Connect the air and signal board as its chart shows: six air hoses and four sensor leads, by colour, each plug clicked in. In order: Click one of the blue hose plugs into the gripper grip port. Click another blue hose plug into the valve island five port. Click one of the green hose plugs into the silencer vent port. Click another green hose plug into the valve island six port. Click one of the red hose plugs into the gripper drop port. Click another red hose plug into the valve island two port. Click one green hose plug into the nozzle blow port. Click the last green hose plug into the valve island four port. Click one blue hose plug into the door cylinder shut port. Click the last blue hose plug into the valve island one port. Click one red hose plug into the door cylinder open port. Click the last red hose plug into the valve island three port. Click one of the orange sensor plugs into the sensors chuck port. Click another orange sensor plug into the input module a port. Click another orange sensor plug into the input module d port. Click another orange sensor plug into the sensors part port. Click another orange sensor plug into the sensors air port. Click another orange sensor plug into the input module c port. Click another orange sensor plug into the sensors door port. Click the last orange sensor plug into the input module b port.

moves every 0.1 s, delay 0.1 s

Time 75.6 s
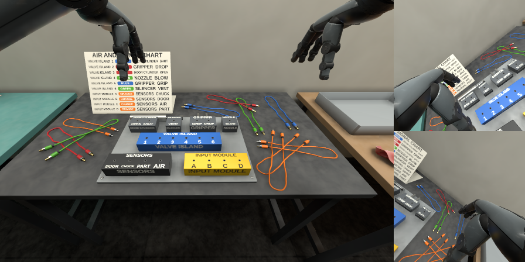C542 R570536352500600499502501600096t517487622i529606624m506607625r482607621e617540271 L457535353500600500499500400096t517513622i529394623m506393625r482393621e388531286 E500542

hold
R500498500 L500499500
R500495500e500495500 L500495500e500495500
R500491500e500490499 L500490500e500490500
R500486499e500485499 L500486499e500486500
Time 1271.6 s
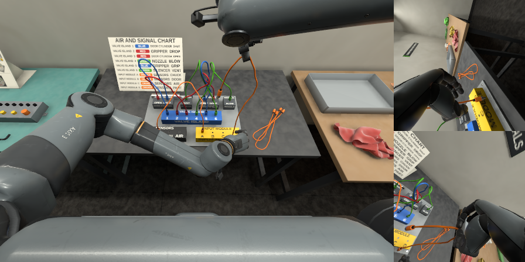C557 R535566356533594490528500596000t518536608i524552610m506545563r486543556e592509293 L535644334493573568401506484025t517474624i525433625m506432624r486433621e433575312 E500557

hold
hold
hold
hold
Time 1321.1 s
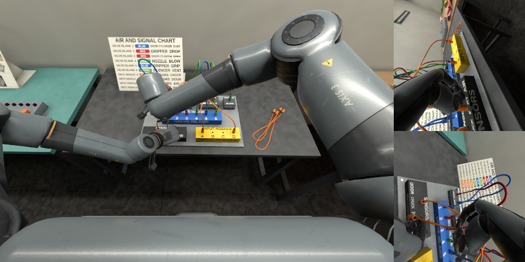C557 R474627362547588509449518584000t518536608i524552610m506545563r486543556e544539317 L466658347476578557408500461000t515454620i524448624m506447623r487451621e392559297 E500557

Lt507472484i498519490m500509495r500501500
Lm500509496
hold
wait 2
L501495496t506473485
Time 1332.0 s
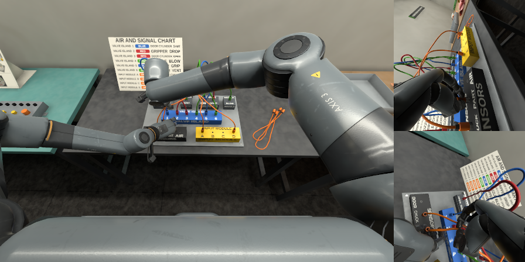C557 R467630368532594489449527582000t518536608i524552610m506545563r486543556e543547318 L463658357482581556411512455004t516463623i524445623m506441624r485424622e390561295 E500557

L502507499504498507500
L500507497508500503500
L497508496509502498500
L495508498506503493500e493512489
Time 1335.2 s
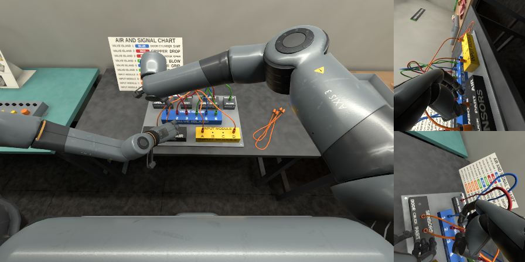C557 R466625368532594489449527582010t517528608i526565609m506544575r487540567e542544317 L465652347482580558411513456022t516472623i525435624m506433624r484419621e389556294 E500557

R500476499500500501500 L507487466502505503500r500505500e494493494
R511479494 L505490466503509505500i500499500m500499500r500505500e491496490
R523483488500501502500 L503491469504512506500r500505500e488500484
R534486484500501503500 L501493474504512506500r500505500
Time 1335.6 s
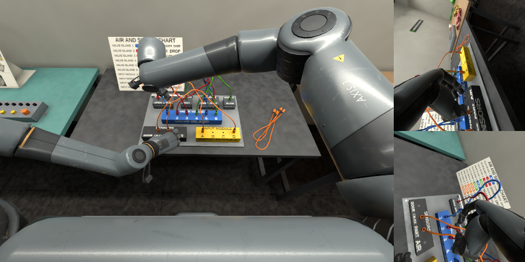C557 R468615366531594490449526582010t517528608i526565609m506544575r487540567e545538317 L468647333484577562407509465023t517473623i525433625m506433624r485425621e387553291 E500557

R542489480501501503500 L500495482503509505500r500505500
R546492480501501502500 L500498491502505502500r500504500
R547493483500501502500 Lr500504500
R548495487500501503500e548491484
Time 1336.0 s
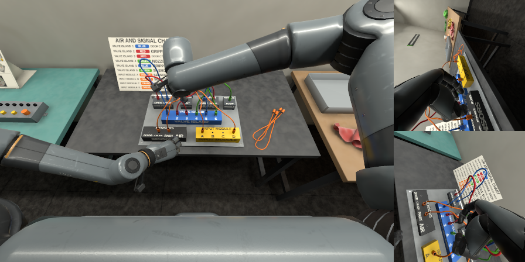C557 R486611358527596491449522583010t517528608i526565609m506544575r487540567e566532315 L468645326488573567403505477024t517473623i525433625m506432624r485430621e383553287 E500557

R549498491500501503500e548493480
R551499495500501502500e546496477 L500500500
R552500497500501502500e544498474
R551501498500502503500e541498471
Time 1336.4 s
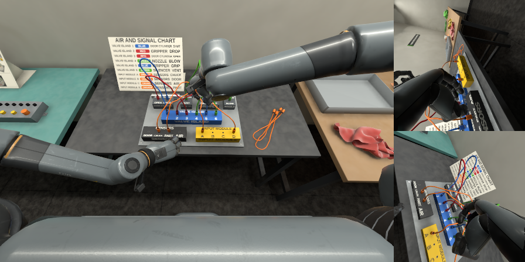C557 R508609355522597492449518584010t517528608i526565609m506544575r487540567e587529306 L468645326488573567403506477024t517473623i525433625m506432624r486432621e383553286 E500557

R551501498501502503500
R551500498501501502500
R550501498500501502500
R549506500500501503500
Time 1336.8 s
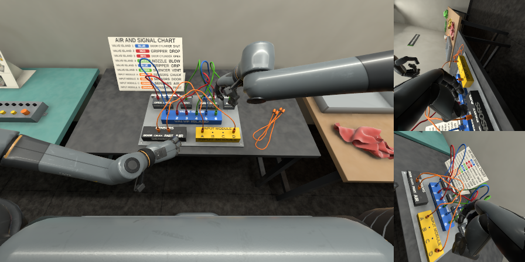C557 R530609354518598493450515586010t517528608i526565609m506544575r487540567e605528292 L468645326488573567403505476024t517473623i525433625m506432624r486432621e383553286 E500557

R548511503501501503500
R546517505501501503500e516502475
R545521507501501502500
R544524509501501502500
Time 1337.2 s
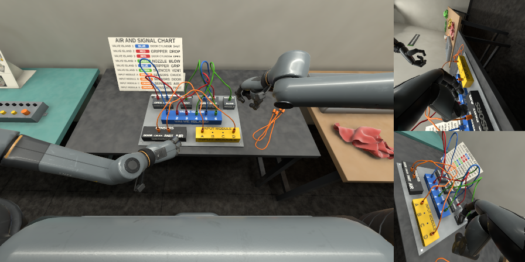C557 R550615355513599495451511586010t517528608i526565609m506544575r487540567e614530278 L468645326488573567403505476024t517473623i525433625m506432624r486432621e383553286 E500557

R543526508501502503500
R542525508501502503500
R541526508502501503500
R536528509502501503500
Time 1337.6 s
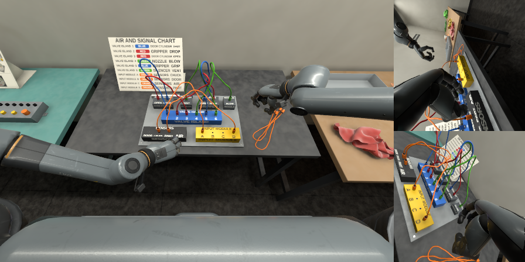C557 R569626359509600496452508588010t517528608i526565609m506544575r487540567e618533272 L468645326488573567403505476024t517473623i525433625m506432624r486432621e383553286 E500557

R530532510501501503500
R523535512501501502500
R518537513502501502500e494516517
R515538513502502503500
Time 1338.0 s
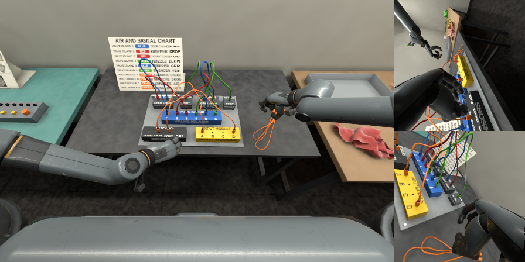C557 R581641363504600498453504588010t517528608i526565609m506544575r487540567e618538275 L468645326488573567403505476024t517473623i525433625m506432624r486432621e383553287 E500557

R514537512502501503500
R512531510502501502500
R509522508
R505512504501501501500
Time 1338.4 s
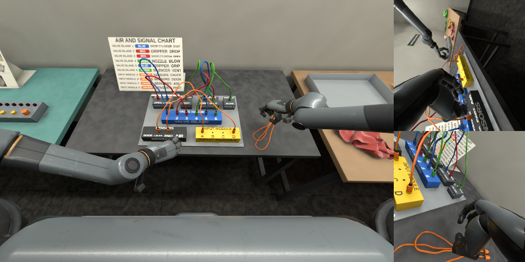C557 R587656368501600500455500589010t517528608i526565609m506544575r487540567e614546282 L468645326488573567403505476024t517473623i525433625m506432624r486432621e383553286 E500557

R502503502
R501500500500500500500
R500499500
hold
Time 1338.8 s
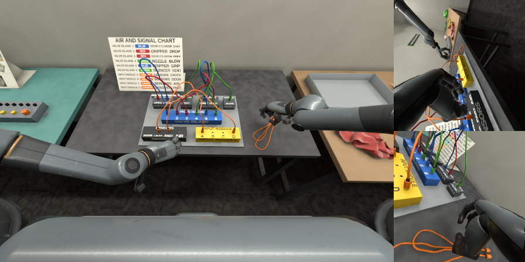C557 R588658368500600500455500589010t517528608i526565609m506544575r487540567e614548284 L468645326488573567403505476024t517473623i525433625m506432624r486432621e383553287 E500557

hold
hold
R500481499500499500500t501501499i500499500
R499463498t501506498i499495498m500500498r500500498
R498458498500499500500t501502499i500499499m500500499r500500499
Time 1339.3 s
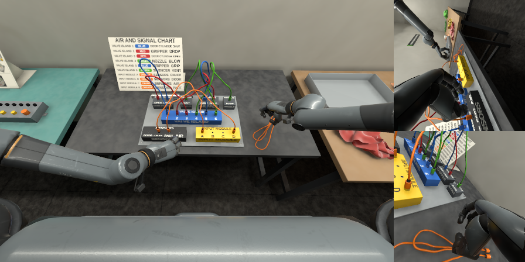C557 R587655368500600500455500589010t517528608i526565609m506544575r487540567e613545284 L468645326488573567403505476024t517474623i525433625m506432624r486432621e383553286 E500557

R499465497t501506498i500495498m500500498r500500498
R501481498500499500500t500498501i500501502m500500501r500500501e487472508
R501502497499498500500t500501500i500498500m500499500r500500501e497498503
R501525497499498500500t499497502i500502502m500500501e506524501
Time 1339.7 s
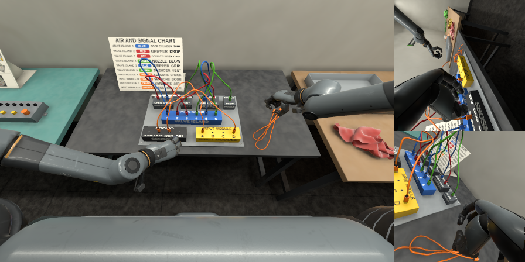C557 R588640368500600501454499589003t518533606i525561607m506544574r487540565e609528286 L468645327488573567403506476024t517474623i525433625m506432624r486432621e383553287 E500557

R501539498m500500501e509538500
R501545499500499500500i500502501e507544500
R500544499t500499500e503542502
R500534499501499500500e500533502 Le500501499
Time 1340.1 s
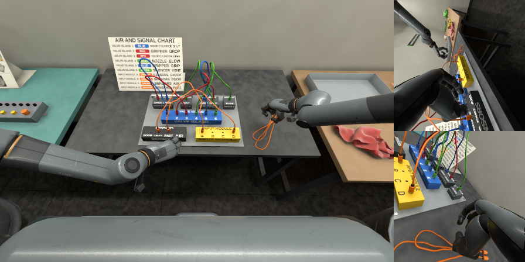C557 R587655367500600500451500587006t517530608i525562609m506544575r487540566e611541287 L468645326488573567403505476024t517474623i525433625m506432624r486432621e382553286 E500557

R500523500501499500500e499523501
R501511501e499512502
Re500505500
R501499500e501501500
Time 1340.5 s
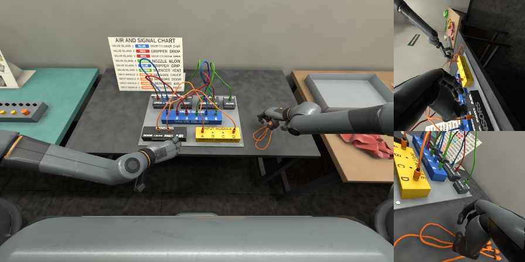C557 R588666366500600500450500587007t517530608i525563609m506544575r487540566e611551288 L468645326488573567403505476024t517474623i525433625m506432624r486432621e383553286 E500557

Re501501499
R500500500e500501501
Re500500501
Re500500500
